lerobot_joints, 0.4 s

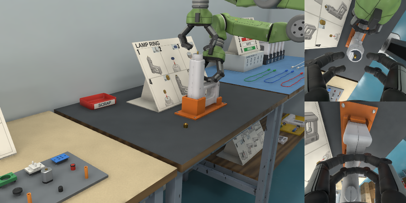R joints 4 1 49 47 163 122 -42, 546 -124 113, 0 42 -91, -100 0 -1, 0, tips 18 -7 129, 18 4 129, -18 5 131, -18 -6 131. L joints -26 21 64 22 51 -136 90, 561 -38 251, 0 0 -100, -98 -21 0, 46, tips 18 31 131, 18 -31 131, -18 -31 131, -18 31 131. Torso joints 779. Base. Camera 143 960 399, 50 -81 -31, -85 -53 1
{"right_j1.pos": 3.8, "right_j2.pos": 1.2, "right_j3.pos": 49.1, "right_j4.pos": 47.3, "right_j5.pos": 163.2, "right_j6.pos": 121.5, "right_j7.pos": -42.4, "right_grip.pos": 0, "right_thumb_x.pos": 18.4, "right_thumb_y.pos": -7.1, "right_thumb_z.pos": 129.1, "right_index_x.pos": 18.4, "right_index_y.pos": 3.6, "right_index_z.pos": 129.0, "right_middle_x.pos": -18.4, "right_middle_y.pos": 5.0, "right_middle_z.pos": 131.2, "right_ring_x.pos": -18.4, "right_ring_y.pos": -5.6, "right_ring_z.pos": 130.7, "left_j1.pos": -26.2, "left_j2.pos": 21.1, "left_j3.pos": 63.7, "left_j4.pos": 22.2, "left_j5.pos": 51.2, "left_j6.pos": -136.1, "left_j7.pos": 89.6, "left_grip.pos": 37, "left_thumb_x.pos": 18.1, "left_thumb_y.pos": 31.3, "left_thumb_z.pos": 130.7, "left_index_x.pos": 18.4, "left_index_y.pos": -31.0, "left_index_z.pos": 130.6, "left_middle_x.pos": -18.4, "left_middle_y.pos": -30.5, "left_middle_z.pos": 130.7, "left_ring_x.pos": -18.4, "left_ring_y.pos": 30.5, "left_ring_z.pos": 130.6, "t1.pos": 778.8, "forward.pos": 0.0, "left.pos": 0.0, "turn_left.pos": 0.0}

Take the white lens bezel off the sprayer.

{"right_j1.pos": 3.9, "right_j2.pos": 1.3, "right_j3.pos": 48.7, "right_j4.pos": 47.2, "right_j5.pos": 163.5, "right_j6.pos": 121.2, "right_j7.pos": -42.3, "right_grip.pos": 0, "right_thumb_x.pos": 18.4, "right_thumb_y.pos": -1.8, "right_thumb_z.pos": 126.3, "right_index_x.pos": 18.4, "right_index_y.pos": -5.3, "right_index_z.pos": 124.4, "right_middle_x.pos": -18.4, "right_middle_y.pos": -6.8, "right_middle_z.pos": 123.8, "right_ring_x.pos": -18.4, "right_ring_y.pos": 5.4, "right_ring_z.pos": 123.5, "left_j1.pos": -26.5, "left_j2.pos": 21.4, "left_j3.pos": 59.5, "left_j4.pos": 23.6, "left_j5.pos": 48.3, "left_j6.pos": -131.9, "left_j7.pos": 87.1, "left_grip.pos": 37, "left_thumb_x.pos": 18.1, "left_thumb_y.pos": 32.1, "left_thumb_z.pos": 131.5, "left_index_x.pos": 18.4, "left_index_y.pos": -31.5, "left_index_z.pos": 130.7, "left_middle_x.pos": -18.4, "left_middle_y.pos": -30.6, "left_middle_z.pos": 130.7, "left_ring_x.pos": -18.4, "left_ring_y.pos": 30.6, "left_ring_z.pos": 130.5, "t1.pos": 778.6, "forward.pos": -0.1, "left.pos": -0.1, "turn_left.pos": 0.0}
